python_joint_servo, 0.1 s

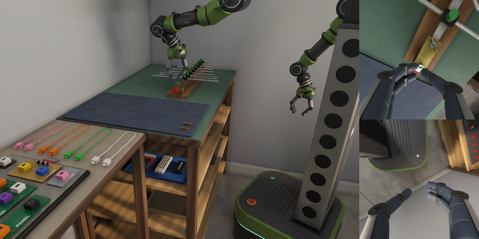R joints 0 -22 58 0 -69 0, 103 -221 673, 12 0 -99, 99 0 12, 30, tips 0 -24 146, 12 23 147, -12 23 147. L joints 13 25 51 21 -109 34, 538 288 899, 1 1 -100, -70 -72 -1, 8, tips 0 13 145, 12 -12 147, -12 -12 146. Torso joints 823. Base. Camera -285 1235 1260, 59 -69 -42, -76 -65 0
right.servo_j([0.005, -0.381, 1.005, -0.004, -1.199, -0.006])
right.gripper.move(0.030)
right.move_thumb(0.000, -0.024, 0.146)
right.move_index(0.012, 0.023, 0.147)
right.move_middle(-0.012, 0.023, 0.147)
left.servo_j([0.224, 0.439, 0.891, 0.370, -1.909, 0.595])
left.gripper.move(0.008)
left.move_thumb(0.000, 0.013, 0.145)
left.move_index(0.012, -0.012, 0.147)
left.move_middle(-0.012, -0.012, 0.146)
torso.move(0.823)
base.move(0.000, 0.000, 0.000)

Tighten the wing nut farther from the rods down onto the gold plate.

left.servo_j([0.280, 0.339, 1.045, 0.601, -1.735, 1.047])
left.move_thumb(0.000, 0.012, 0.145)
left.move_middle(-0.012, -0.011, 0.147)
